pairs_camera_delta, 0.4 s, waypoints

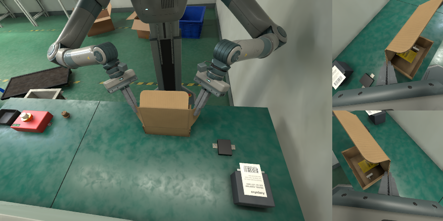R -136 -6 689, 37 82 43, -77 53 -36, 2. L 127 6 652, -31 79 52, -59 -59 55, 2. Base. Camera 1521, -8 -58 -81

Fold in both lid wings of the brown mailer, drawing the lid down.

R: position x=+13 y=-7 z=+6 rotation rx=+0.6 ry=+13.3 rz=+16.1 grip=-2 | L: position x=-10 y=-8 z=+11 rotation rx=-2.5 ry=-13.3 rz=-15.7 grip=-2
